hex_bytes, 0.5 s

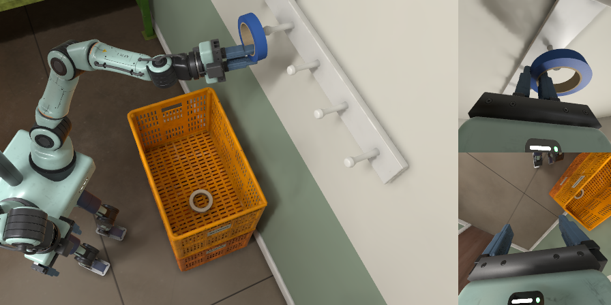R -332 980 192, 0 100 0, 35 0 94, 94. L 106 780 638, 97 -16 16, -20 -93 30, 20. Camera 2237, 6 90 43, 100 -6 0

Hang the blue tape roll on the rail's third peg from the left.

8008008008008008000008667EE944800800800FFF
